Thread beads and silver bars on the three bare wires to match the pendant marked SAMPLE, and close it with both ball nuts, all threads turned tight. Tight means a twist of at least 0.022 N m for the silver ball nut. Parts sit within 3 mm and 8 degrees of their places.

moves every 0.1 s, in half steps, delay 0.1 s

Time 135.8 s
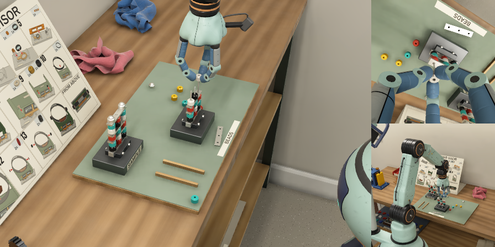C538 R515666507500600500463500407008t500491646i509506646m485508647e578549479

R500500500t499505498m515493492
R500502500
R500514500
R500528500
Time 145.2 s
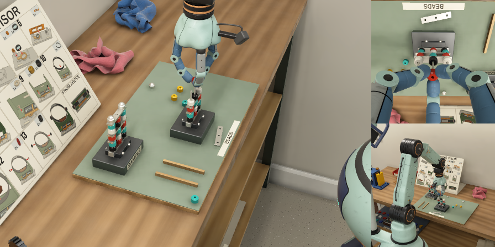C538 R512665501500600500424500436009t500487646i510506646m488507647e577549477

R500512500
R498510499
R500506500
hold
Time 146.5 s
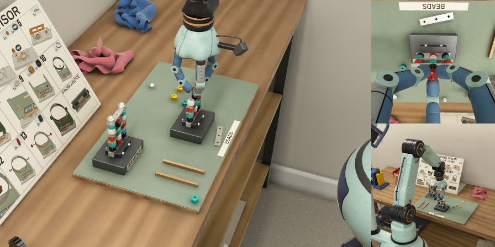C538 R513671501500600500424500436009t500488646i510506646m488507647e574551478

hold
Rt500504498i495497498m506496497
Rt500501500i500501500m500500501
Rt500498500i502501500m498501500
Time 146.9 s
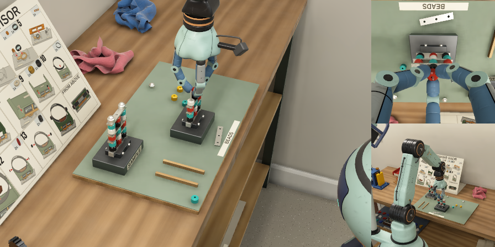C538 R513671501500600500424500436010t500487646i511506646m488507647e574551478

Rt500496500i503502500m496502500
Rt500492500i507504500m493504499
Rm494503499
Rm497502499
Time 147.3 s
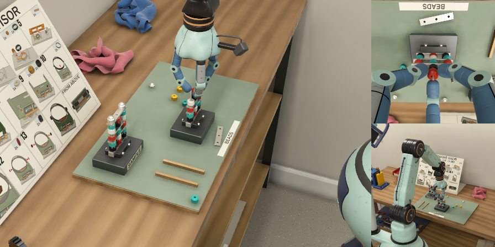C538 R513671501500600500424500436022t500481647i515509647m483510647e574551478

Ri502501500
hold
hold
R500484500
R500458500
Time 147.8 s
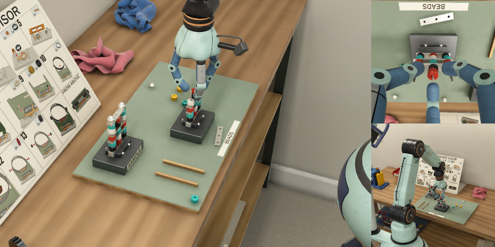C538 R513671501500600500424500436027t500478647i518511647m481511646e574551478

R499452481
R500468448
R500492423
R499512413
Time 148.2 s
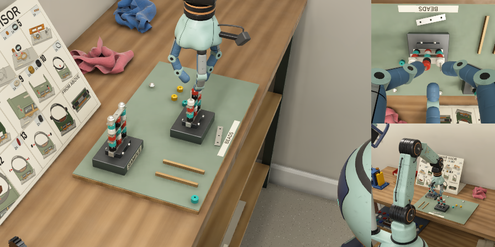C538 R513663495500600500424500436027t500478647i518511647m481511646e579548475

R500526409
R500532409
R501536411
R501540411
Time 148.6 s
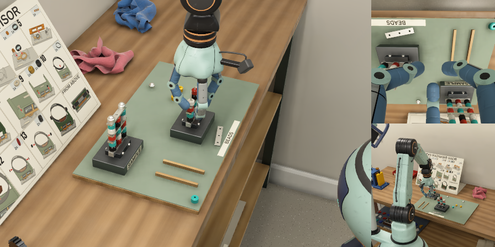C538 R512667476500600501424501436027t500478647i518511647m481511646e578548470

R500542415
R500546417
R500550423
R500554430
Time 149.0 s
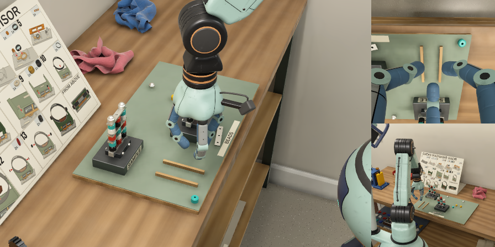C538 R512677457500600501423501436027t500478647i518511647m481511646e571551464

R502550447
R501544467
R500530485
R501512496
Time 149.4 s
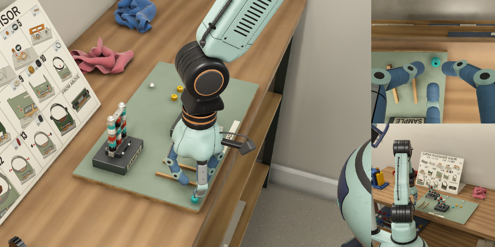C538 R513688445500600500423501436027t500478647i518511647m481511646e563556458

hold
hold
hold
R500514500
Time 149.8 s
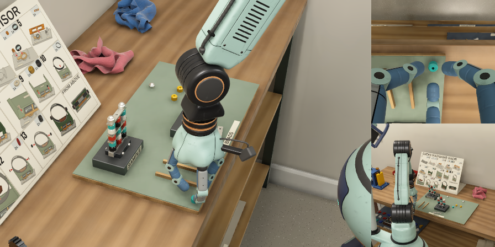C538 R513689444500600500423500436027t500478647i518511647m481511646e562557458

R500528500
R498530499
R500522500
R499512502
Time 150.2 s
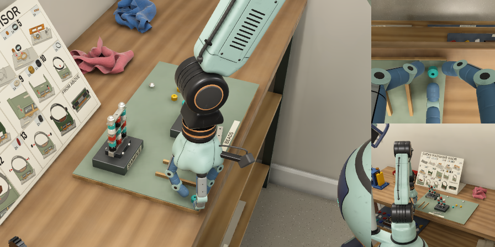C538 R513695444500600500423500436027t500478647i518511647m481511646e558560457

hold
R500502500
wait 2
Rt500505500i496497500m503498500
hold
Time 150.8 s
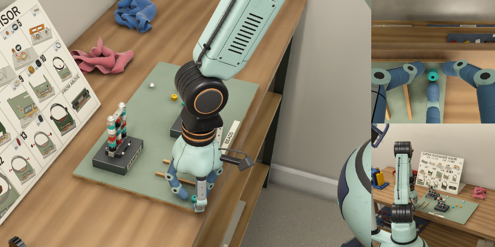C538 R513695444500600500423500436027t500478647i519511646m481511646e558560457

Rt500506500i496497500m504498500
Rt500506499i496497500m504498500
Rt500507499i496498500m504498500
Rt500506499i495498500m504498500
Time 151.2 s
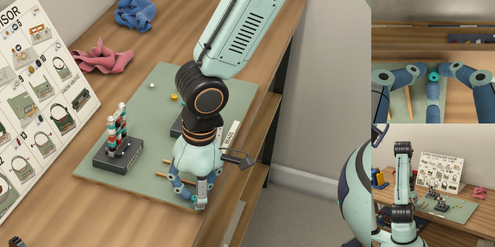C538 R513695444500600500423500436016t500484647i514508647m486508646e558560457

Rt500505500i495498500m504498500
Rt500501500i499500500m500499500
Rt500503498i495498497m505497497
Rt500506496i490496494m509495495
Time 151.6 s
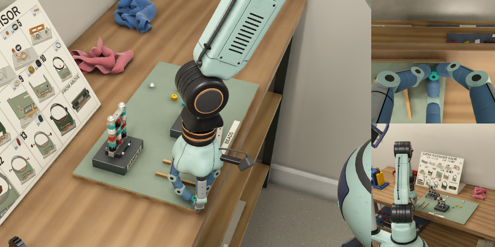C538 R513695444500600500424500436012t500487647i513506647m487508647e558560457

Rt500509495i488494493m511493493
Rt500508496m510494494
R502496501i490495495
R502486501
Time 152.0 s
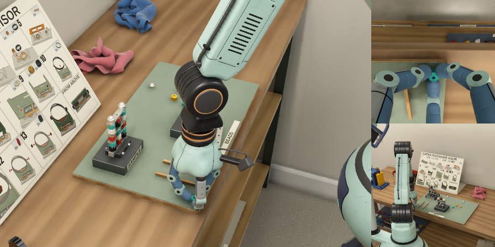C538 R513695444500600500423500436009t500488646i511506646m488507646e558560457

R499468510500502500500
R497446526500506500500
R497434549500512500500
R497432572500520500500
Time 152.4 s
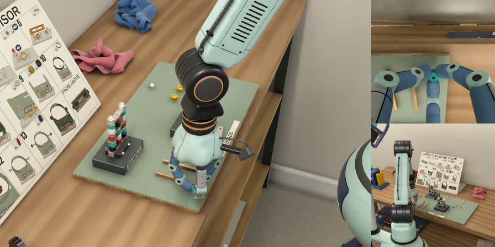C538 R512686448500600500421500438009t500488646i511506646m488507646e566554461

R496438584500528500500
R494442590501530498500
R495448594502530499500
R495452594502530501500
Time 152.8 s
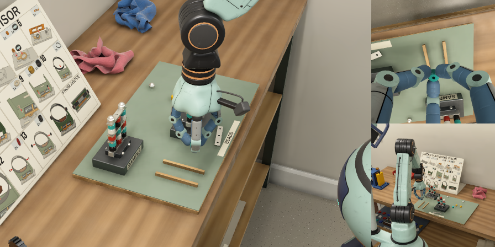C538 R512673467500600499410500455009t500488646i511506646m488507646e575549468

R495454594502530501500
R495460596502528499500
R494470583501522498500
R495484563500512500500
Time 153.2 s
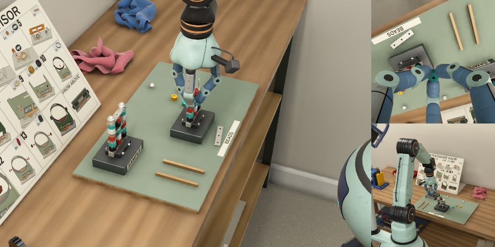C538 R511663488500600500403500476009t500488646i511506646m488507646e578548474

R498496539502504501500
hold
R499502502
hold
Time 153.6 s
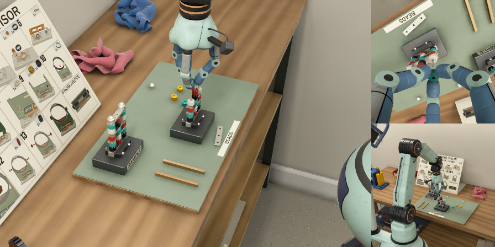C538 R510662495500600500402500479009t500488646i511506646m488507646e578549475

hold
hold
R502510501
R504518499
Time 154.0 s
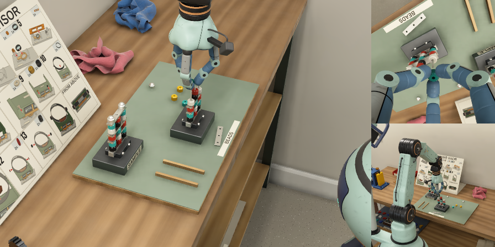C538 R510663495500600500402500479009t500488646i511506646m488507646e578549475

R502514499
R500506500
R500504500
hold
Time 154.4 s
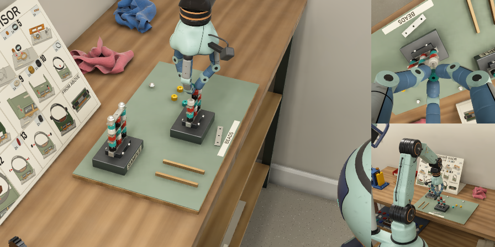C538 R511665495500600500402500479009t500488646i511506646m488507646e577549476

R500506500
R500508500
hold
R500502500
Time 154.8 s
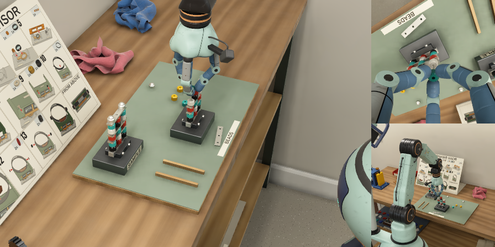C538 R511666495500600500402500479009t500488646i511506646m488507646e576550476

hold
hold
R500518500
R500532500i491495495m511494494
R500524500
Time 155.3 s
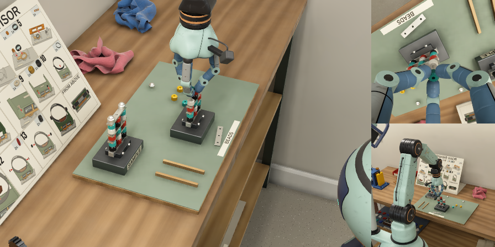C538 R511669495500600500402500479009t500489646i511506646m488507646e574551476

R502508501
hold
hold
hold
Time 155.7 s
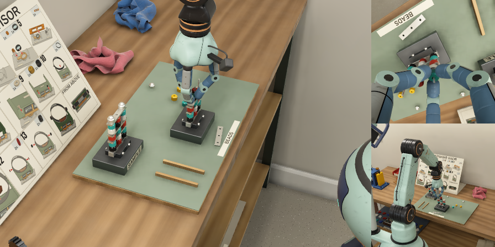C538 R511671495500600500402500479009t500489646i511506646m488507646e573551477

Rt500504498i495497498m506496497
Rt500501500i499500500m501500500
Rt500498500i502501500m498501500
Rt500496500i503502500m497502500
Rt500492500i506503500m494503500
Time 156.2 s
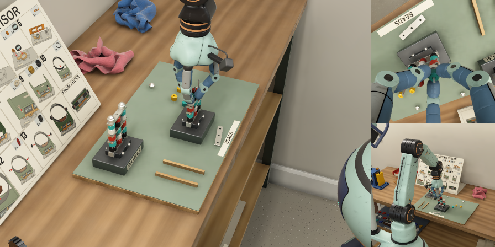C538 R511671495500600500402500479013t500487646i513507646m486508646e573551477

Rt500492500i506504500
Ri504503500m497501500
hold
hold
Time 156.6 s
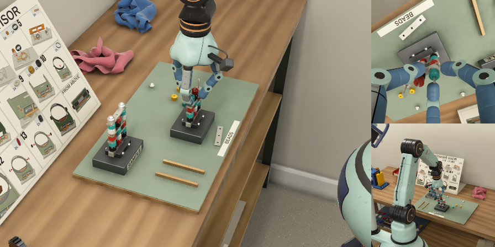C538 R511671495500600500402500479026t500479646i518510646m482511646e573551477

hold
R500486500
R500460500
R499444510500490500500
R495446532500466500500
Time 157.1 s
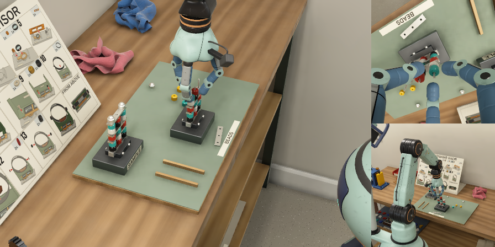C538 R511665495500600500402500478026t500479646i519511646m482510646e577549476

R494460554498442499500
R491476570498420499500
R493498573500408500500
R494524569500404500500
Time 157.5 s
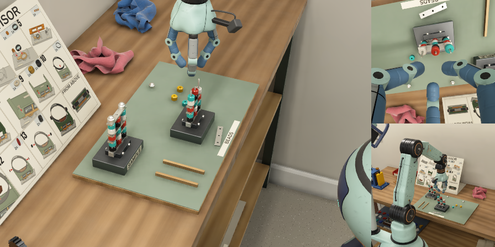C538 R510658506500600499419500442026t500479646i519511646m482510646e578549478

R495546557500408500500
R495560542500414500500
R496570530502432501500
R499574520501464502500
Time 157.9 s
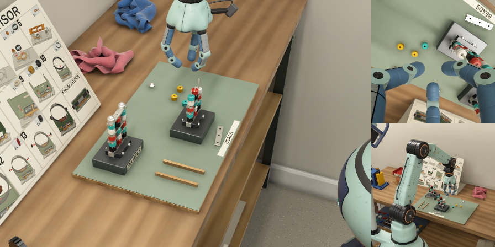C538 R509667518501600499475499403026t500479646i519511646m482510646e571554485

R501574513501486502500
R500568506
R501556502
R499542502
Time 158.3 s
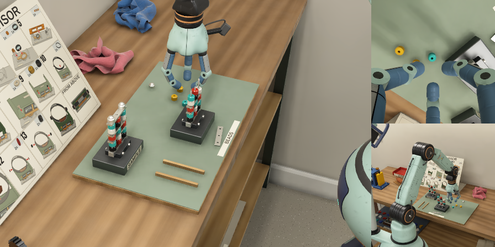C538 R508684522500600500492500400026t500479646i519511646m482510646e562562491

R500526500
R500510500
hold
R500500500
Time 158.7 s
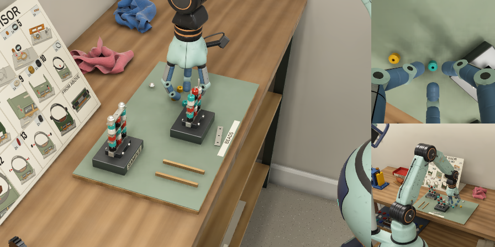C538 R508689522500600500492500400026t500479646i519511646m482510646e560564492

hold
R500506500
R500520500
R500528500
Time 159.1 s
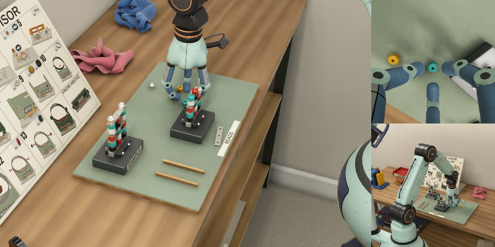C538 R508691522500600500492500400026t500479646i519511646m482510646e559565492

R500526500
R500518500
hold
hold
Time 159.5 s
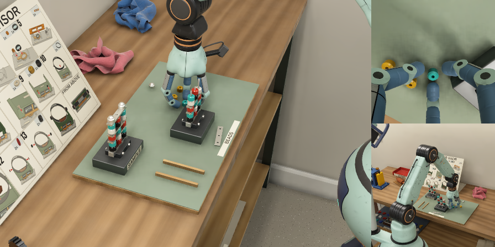C538 R508695522500600500492500400026t500479646i519511646m482510646e558567493

hold
Rt500504500i496498500m504498500
hold
hold
Rt500504500i496498500m504498500
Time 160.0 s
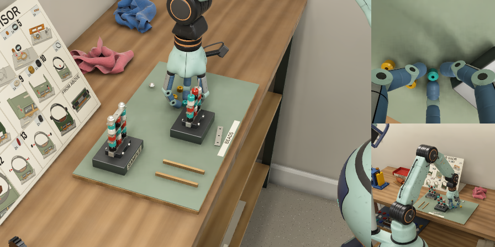C538 R508695522500600500492500400020t500482646i516509646m485509646e558567493

Ri496498500m504498500
Rt500504500i496498500m504498500
Rt500504500i496498500m504498500
Rt500499500i498499500m501500500
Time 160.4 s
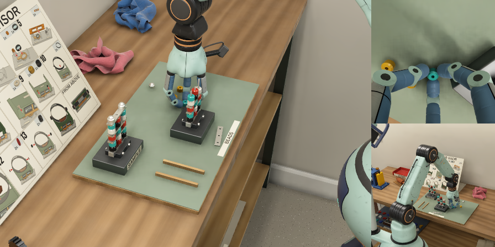C538 R508695522500600500492500400012t500486646i512507647m488507647e558567493

Rt500502499i496497498m504497498
Rt500505497i492495495m508495495
Rt500508496i490494493m511494493
Rt500508496i490495494
R500492500i491495495m510495495
